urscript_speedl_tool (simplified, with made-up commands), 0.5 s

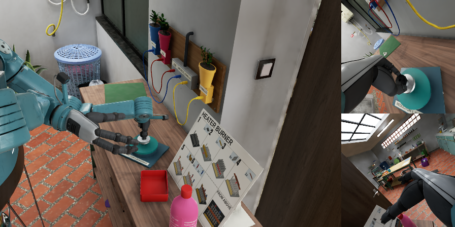R -85 428 586, 90 25 36, 36 3 -93, 96, tips 15 -12 123, 21 106 124, 4 106 125. L -77 776 1039, 0 100 0, 22 0 -98, 15, tips 15 -25 124, 17 -66 125, 7 -45 63. Base. Camera 877, 3 54 84, 100 -5 0

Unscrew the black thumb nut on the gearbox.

right: speedl(in_tool([0.000, 0.000, 0.000, 0.00, 0.00, 0.00]), a=5)
right: rq_move(0)
right: set_thumb([0.000, 0.000, 0.000])
right: set_index([0.000, 0.000, 0.000])
right: set_middle([0.000, 0.000, 0.000])
left: speedl(in_tool([0.003, 0.000, -0.001, 0.00, 0.00, 0.66]), a=5)
left: rq_move(202)
left: set_thumb([-0.007, 0.052, 0.013])
left: set_index([-0.003, -0.047, 0.015])
left: set_middle([0.000, 0.000, 0.000])
set_base([0.000, 0.000, 0.000])
